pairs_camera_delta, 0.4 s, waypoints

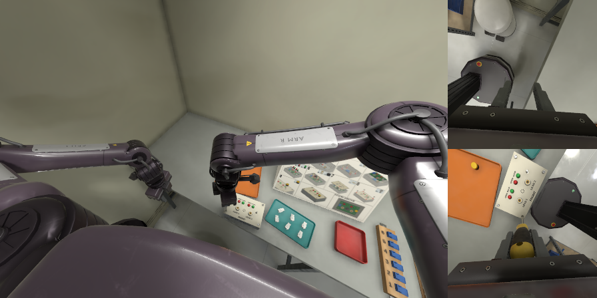R 10 185 561, 1 64 77, 14 76 -63, 33. L -259 205 674, 0 64 77, 23 -75 62, 42. Base. Head 20 50. Camera 753, 0 -64 -77

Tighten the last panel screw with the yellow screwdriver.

R: position x=+1 y=+0 z=+1 rotation rx=-0.1 ry=+10.6 rz=+12.0 grip=-32 | L: position x=+0 y=-1 z=-1 rotation rx=-0.1 ry=+0.3 rz=-0.4 | base forward=+0 left=+0 turn_left=+0.0
